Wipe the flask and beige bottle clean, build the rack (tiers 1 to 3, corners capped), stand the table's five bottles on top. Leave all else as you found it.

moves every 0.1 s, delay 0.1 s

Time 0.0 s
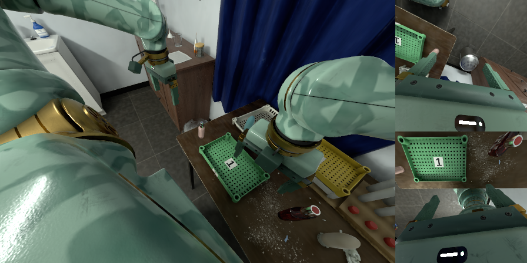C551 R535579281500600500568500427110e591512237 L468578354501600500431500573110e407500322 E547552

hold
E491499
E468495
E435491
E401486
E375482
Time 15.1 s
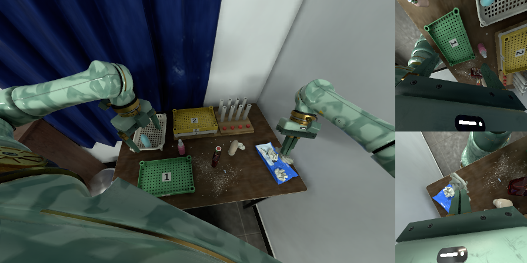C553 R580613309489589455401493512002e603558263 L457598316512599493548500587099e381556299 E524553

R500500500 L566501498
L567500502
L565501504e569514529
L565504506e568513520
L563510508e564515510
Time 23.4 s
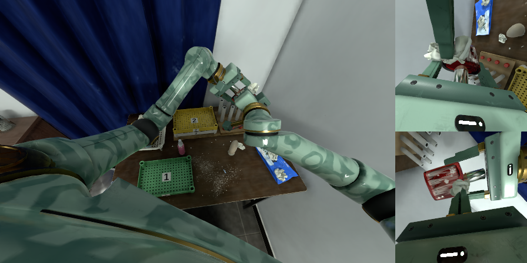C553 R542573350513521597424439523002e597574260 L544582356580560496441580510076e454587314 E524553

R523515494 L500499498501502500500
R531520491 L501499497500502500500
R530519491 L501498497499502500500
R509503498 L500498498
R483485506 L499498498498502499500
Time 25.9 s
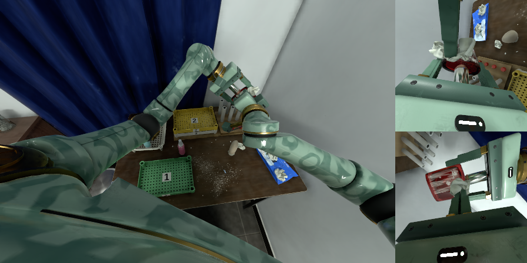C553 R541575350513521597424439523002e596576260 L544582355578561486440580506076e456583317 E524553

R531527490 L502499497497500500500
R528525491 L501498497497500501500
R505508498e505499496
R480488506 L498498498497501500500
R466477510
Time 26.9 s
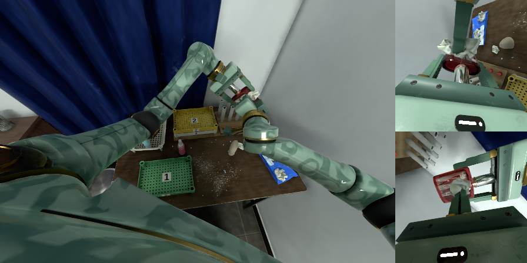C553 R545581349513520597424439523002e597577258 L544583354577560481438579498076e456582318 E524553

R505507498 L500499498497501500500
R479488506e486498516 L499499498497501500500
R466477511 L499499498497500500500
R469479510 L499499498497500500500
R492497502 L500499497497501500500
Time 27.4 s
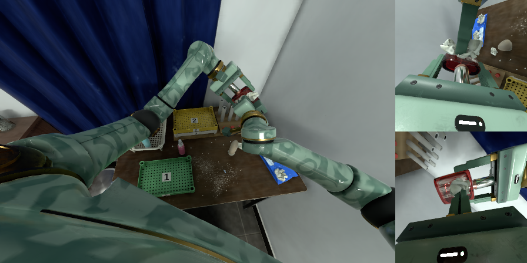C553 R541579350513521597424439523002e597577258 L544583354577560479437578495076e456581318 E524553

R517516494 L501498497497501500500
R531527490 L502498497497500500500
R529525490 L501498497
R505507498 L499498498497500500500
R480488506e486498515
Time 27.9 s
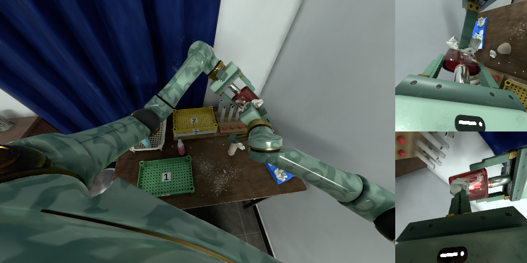C553 R549587347513520597424439523002e601579253 L544582354577560476437577492076e456580319 E524553

R469480510 L499499499497500500500
R472481508 L500499498497500500500
R484488505 L501499497
R494495502
hold
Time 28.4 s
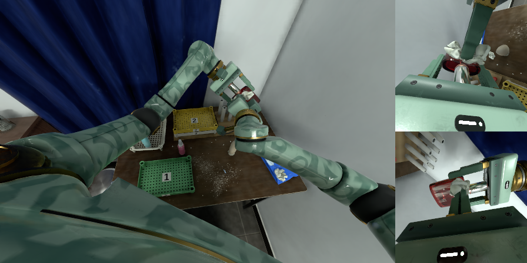C553 R538579350513521597424439523002e593578260 L544583354576559475437577488076e456579319 E524553

hold
R510509497 L500499497498500500500
R520518493 L500499497497500500500
R528525490 L500498497497500500500
R526524491 L500498498497500500500
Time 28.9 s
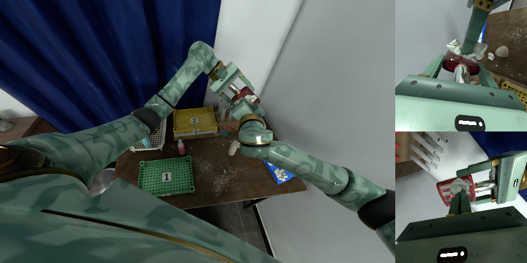C553 R543584348513520597424439523002e596579257 L544583354576559473437576486076e456579319 E524553

R504507498 L500498498497501500500
R480487505e486498515 L500499498497501500500
R467476510 L499499499497500500500
R469478509 L499499498497500500500
R492496502 L500498498497500500500
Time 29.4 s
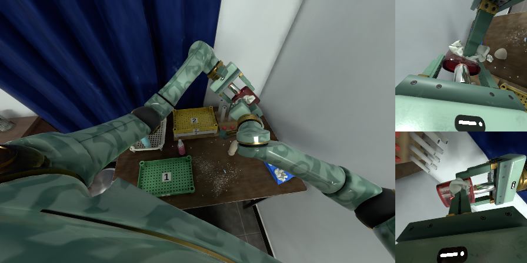C553 R538582349513521597424439523002e595579258 L544583354576558471436575483076e457579320 E524553

R516516494 L501498497497500500500
R530527489 L501498497497500501500
R528525490 L501498497497500501500
R505507498 L499498498497500500500
R480488506e486498514 L499499499497500500500
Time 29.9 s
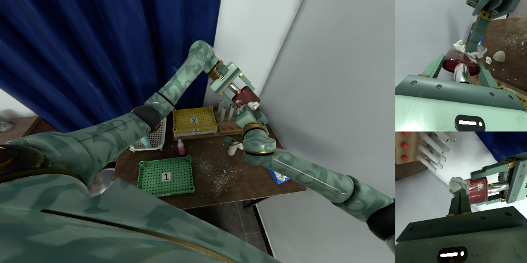C553 R546590346513520597424439523002e599580253 L544582353575558469435573479076e456578320 E524553

R467477510 L499499499497500500500
R469478509 L500499498497500500500
R491496501 L500499497496500500500
R516515494 Le503502498
R531527489 L501499497497500500500
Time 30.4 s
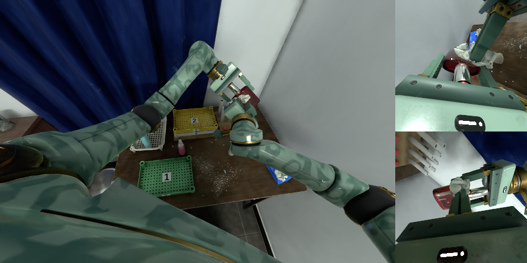C553 R537584349513521597424439523002e591580260 L543583353576556467435572476076e457577320 E524553

R528525490 L501498497497500500500
R504507498 L500498498497500500500
R479487506 L499498498497500500500
R467477510e474497524 L499499498497500499500
R469478509 L500499498497500499500
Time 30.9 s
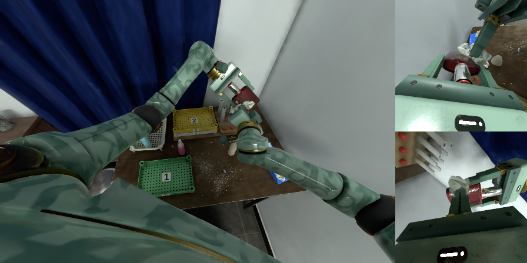C553 R539587348513521597424439523002e596582255 L543582353576555465435571472076e458577320 E524553

R491496501 L501499497497501500500
R516516494 L502499497498501500500
R531527490
R529525490 L501498498499501499500
R505507497 L499498498498502499500
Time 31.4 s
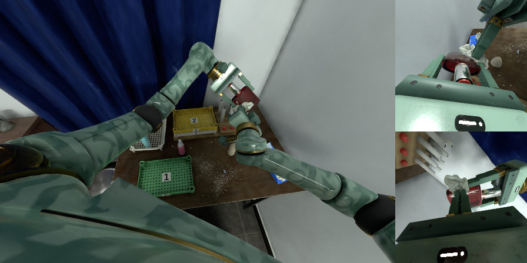C553 R542591346513520597424439523002e595582256 L544583353576554463435571471076e458577320 E524553

R480487506
R467476511e475497524
R470477509 L500499498499501499500
R493494502 L501499497498501499500
R517512495 L503500496498501499500
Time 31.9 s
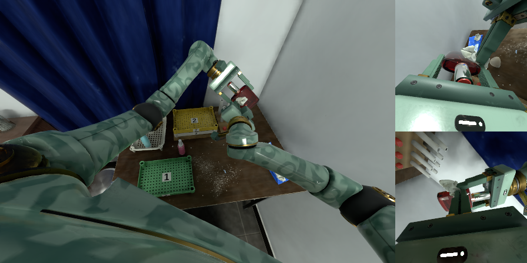C553 R533585349513521597424439523002e590582260 L543582353575553460435571472076e459576321 E524553

R533524490
R531524491 L501498498498501500500
R506506498
R481486506 L499499498498501499500
R468474510e475496524
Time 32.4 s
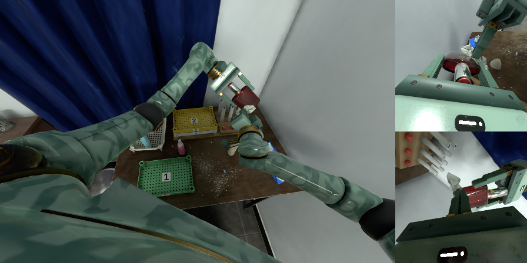C553 R541592346513520597424439523002e597582253 L543582353575552459435571471076e459576321 E524553

R468473509 L499499498
R478480495 L501499498500502500500
R485483481
R508501474 L503501497501501498500
R522512474 L500499499502501499500
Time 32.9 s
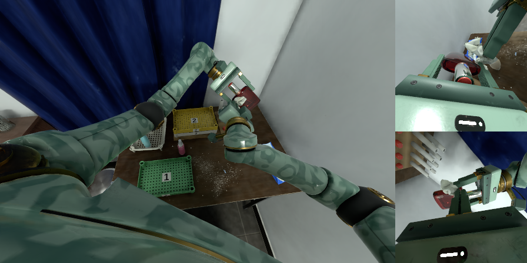C553 R531582344512521597424439523002e588583260 L544582352574551457435571472076e460575321 E524553

R529517476 L499499500502501500500
R530517476e530499471 L499499500502502500500
R530517476e529496471 L499499499502502499500
R527516477 L500499499502501499500
R517510485
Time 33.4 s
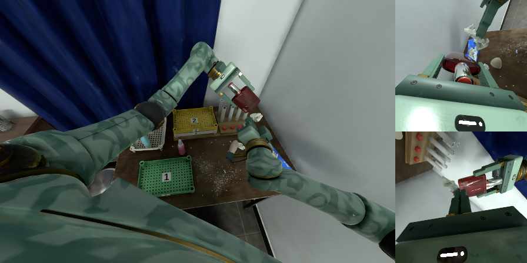C553 R546591331512521597424439523002e602584246 L544582352574552456435573477076e460575321 E524553

hold
hold
hold
hold
R500500499
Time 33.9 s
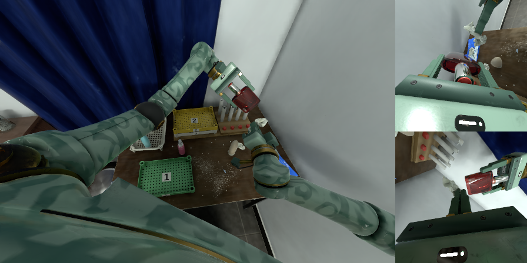C553 R549593329513521597424439523002e606584241 L544582352574552457436573477076e460575321 E524553

hold
hold
hold
hold
hold
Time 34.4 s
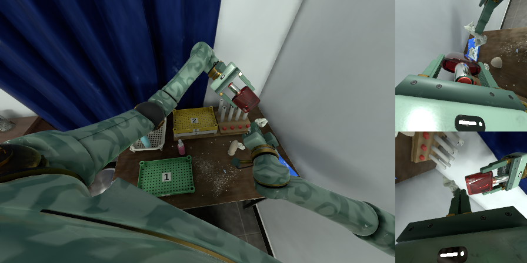C553 R549593329513521597424439523002e606584241 L544582352574552457435573477076e460575321 E524553

hold
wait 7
R491492511498498501500 L500499499498499500500
R482484522497496501500 L500499499495497501500
R477480527496495501500 L499499500494495502500
R477481526495495502500 L499499500494495502500
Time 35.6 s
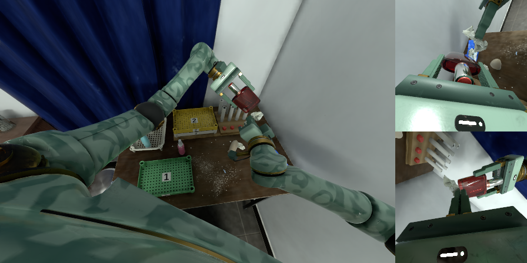C553 R544589335509524597424439522002e604582246 L544582352574551457435571472076e460575321 E524553

R478481525495495502500 L499499499494496501500
R480483524496495501500e488482526 L500499499494496501500
R487491522498497501500
R495499517 L500499499499499500500
R500502509 L500499499
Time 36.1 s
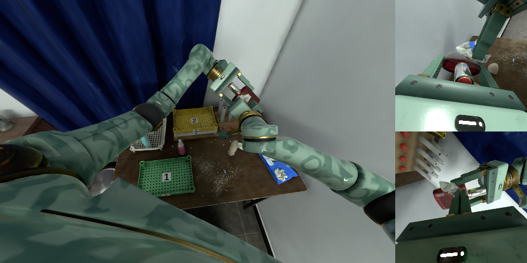C553 R535582348502530595424438521002e597575259 L544582352576549457436567462076e459576321 E524553

hold
R501500502
hold
R503502501
R513509497
R523517493 L501498496499501499500
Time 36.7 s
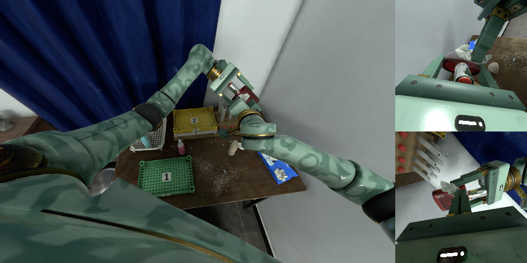C553 R535583349502530595424438521002e597575260 L543582353576549458436567462076e459576321 E524553

R524519493 L501498497498501499500
R520516495
R516515495 L499498498498501500500
R514513495
R503503498 L500498498498501499500
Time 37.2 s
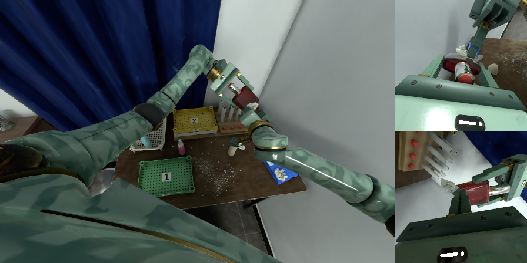C553 R546592346502530595424438521002e604576252 L543582352576548456436566461076e459576321 E524553

R490493502
R483487504 L500498499498500499500
R484488503 L500499499498500500500
R496498500 L500499498498501500500
R509508497 L500499498498501499500
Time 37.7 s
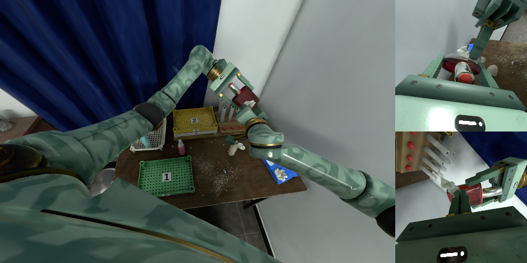C553 R541588346502530595424438521002e602577254 L544582352576546455436565459076e459576321 E524553

R515513496
R514512496e511497491 L500499498498500500500
R503503499e504496499 L500498498498501500500
R490493502e495498508
R483488504e489500512 L499499499499501499500
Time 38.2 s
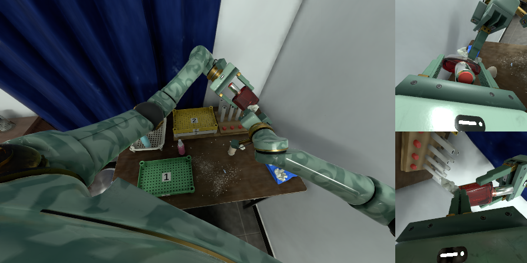C553 R545592345502530595424438521002e605576251 L544582352576545453436565458076e459575321 E524553

R484489503 L499500499499501499500
R496497501 L500499499499501499500
R509507498 L500499498499501499500
R515513496
R514513496 L500498499499501499500
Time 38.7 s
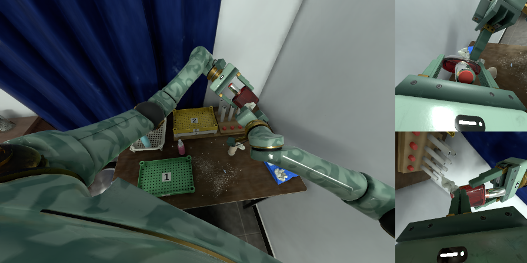C553 R543591346502530595424438521002e602576253 L544582352576543451436565459076e460575321 E524553

R503503499 L500498499498501499500
R490493502
R483487503 L499499499499501500500
R484488503
R496497501 L500499498499501499500
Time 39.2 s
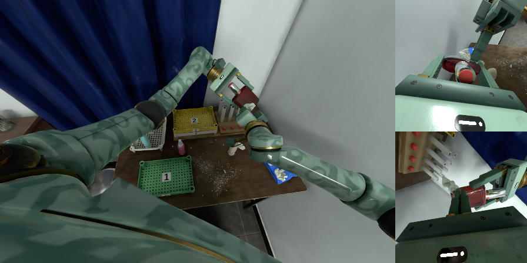C553 R541590346502530595424438521002e602577253 L544582352576542450436565458076e461574321 E524553

R508508497 L500499498499501499500
R516514495 L501499498499501499500
R515512496 L500499499499501499500
R503503499 L500499499499501499500
R490494502 L499498499499501500500
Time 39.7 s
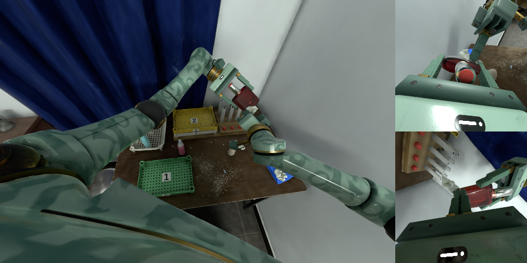C553 R545594345502530595424438521002e604578251 L544582352576540448437565458076e461574322 E524553

R483488504 L499499499499501500500
R483486502 L499499498499502499500
R489488491 L500499498501503499500
R497491479 L500499499504504499500
R506498476502502499500e509504487 L500499499505504498500
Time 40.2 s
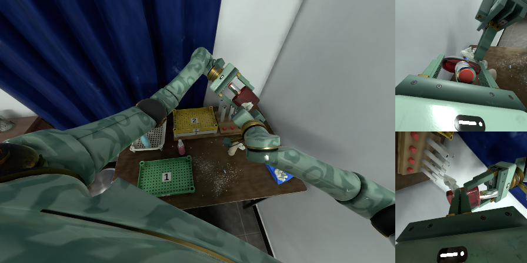C553 R539589343502530595424438521002e600578254 L544582351574540446436566461076e462572322 E524553

R512504479504504499500 L500499499505504498500
R515508481504504499500 L499500500506504499500
R516509482504505498500 L499500500506504499500
R516508482505505498500 L500499499506504498500
R515507482505505498500 L500499499505504498500
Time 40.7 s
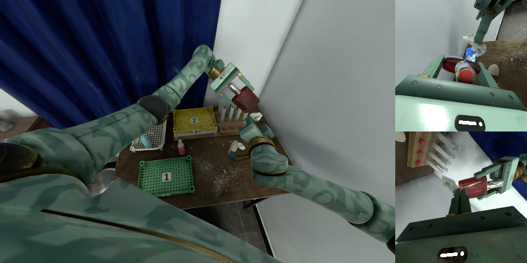C553 R546591333509524597424439522002e604582246 L543582351571544444435571473076e464570323 E524553

R509505489
R503501496
L499499500
hold
hold
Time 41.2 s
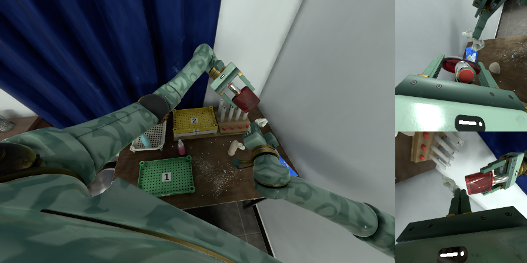C553 R549593329513521597424439523002e606584240 L543582351570545444435573477076e465569323 E524553

hold
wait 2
R510490498500507500500 L495491493501501500500
R523481496500514500500 L490485484502501502500
R539482488500523500500 L481493472504503506500
R552489480500529500500e488520488 L474508460507506511500e471522495
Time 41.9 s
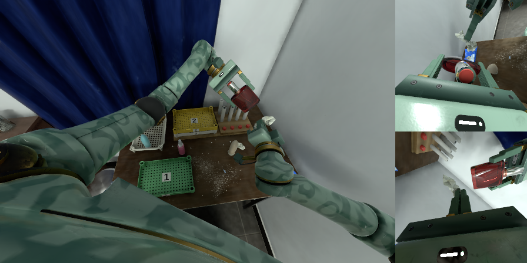C553 R556588328525521595428439533002e605586240 L541578347568548445433572479076e461571323 E524553

R559502474500531500500e490521481 L472527455510509516500e472522493
R556510472500529500500e492520477 L472543455512511520500e475517493
R535509480501518499500 L475556461513511523500e483513494
R513504492500507499500 L478562469513511525500e493510494
L481567477512510525500e503509493
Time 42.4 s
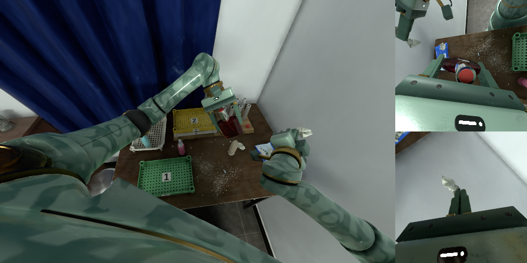C553 R580589317562520576447439559002e601594231 L527598326539577449412547504076e448581319 E524553

L485568484511509525500e511509492
L488567489509508523500e519511489
L491561494508506520500e522513486
L494549497506504514500
L497538498504503508500
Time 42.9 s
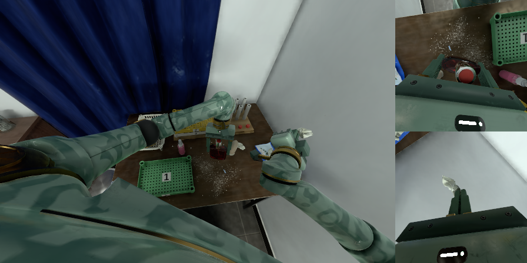C553 R580590317562521575448439560002e601594231 L520633320496592461403505523076e454587314 E524553

L499520500502501503500
L500506500501500501500
L500499500
hold
hold
L500506500
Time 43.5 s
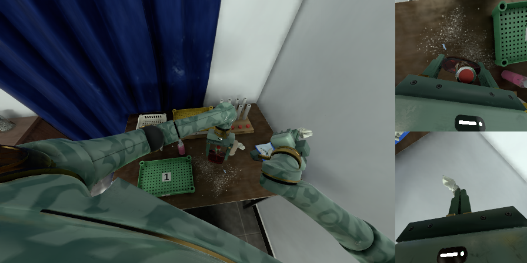C553 R580590317562521576448439560002e601595231 L520641320491593463403500525076e458590310 E524553

L500513501
L500513500
L500509500501500500514
hold
hold
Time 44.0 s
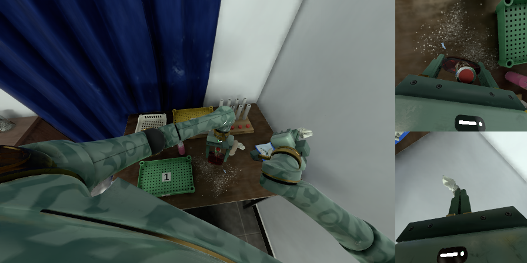C553 R580590317562521576448439560002e601594231 L520646320491593463403500524085e460592308 E524553

L500500500
hold
hold
hold
L499483499499502500500
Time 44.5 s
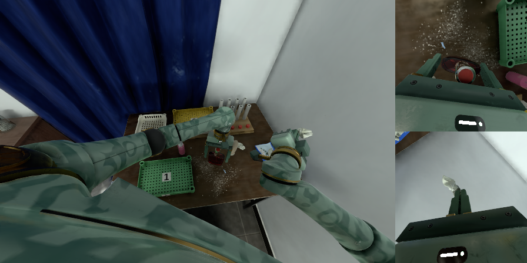C553 R580590317562521576448439560002e601595231 L520646320491593464403500524090e460592308 E524553

L500468499499506499500
L501465500498517496500
L502471501496527493500
L505475502496533492500e509480514
L508479503497534491500e511479513
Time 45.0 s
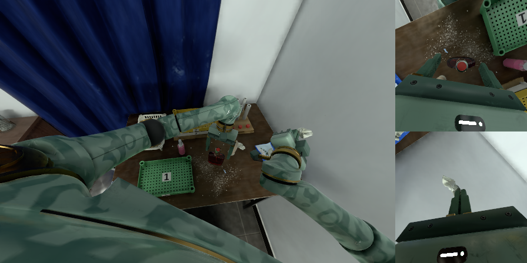C553 R580590317562521576448439560002e601594231 L521632320487592463414508551090e460586314 E524553

L510481504498534490500e512480511
L511484505499533490500e512483507
L513487506500533489500e512487504
L515489507500532488491
L516492508502532488500e511497498
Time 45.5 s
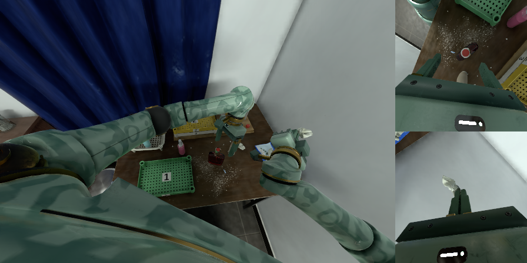C553 R580590317562521576448439560002e601594231 L527624323484594471463521590090e465577318 E524553

L518494509503532487481e510500496
R500499499 L519497511504532486500e510506492
L520500511504531485500e509512488
L520504512505531485500
L520508512506530484500
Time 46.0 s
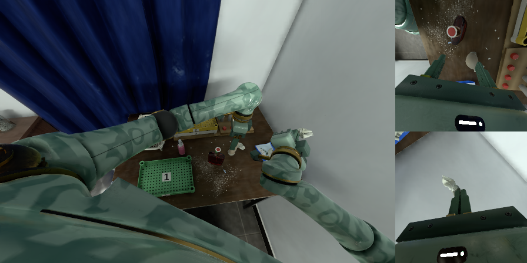C553 R580590317562521576448439560002e601594231 L537622329495598483524517595071e471578315 E524553

L517514511507528484500
L513518510507524486500
L508513506505514491500
hold
hold
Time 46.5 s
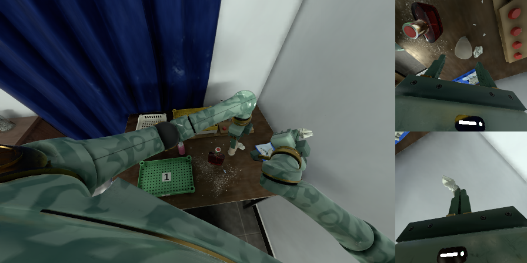C553 R580590317562521576448439560002e601594231 L544629333511599492561500579071e472585310 E524553

L499500500500500500500
hold
hold
L498504501504498505500
L496508503507496511500
L496509503509495513500
